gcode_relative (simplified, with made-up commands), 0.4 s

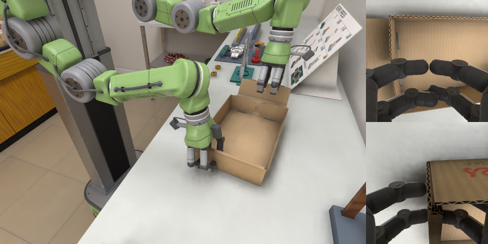R 557 -125 862, 23 2 -97, -2 100 2, 8, tips 19 -7 128, 18 17 128, -18 16 129, -18 -5 129. L 627 123 976, 4 -19 -98, 3 -98 19, 0, tips 19 10 129, 18 -7 128, -18 5 120, -18 9 133. Base. Camera 715 -486 1319, -43 66 -62, 85 53 -3

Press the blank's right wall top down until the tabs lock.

T1 G91 G1 X0.0 Y1.1 Z0.1 A0.0 B0.0 C0.0 S6.9
T2 G91 G1 X-5.4 Y38.7 Z0.9 A0.7 B1.0 C0.0 S0.0
T2 M100 (thumb) 0.2 -9.6 -6.1
T2 M100 (index) 0.0 12.9 -9.7
T2 M100 (middle) 0.0 10.7 -6.9
T2 M100 (ring) 0.0 -13.0 -11.0
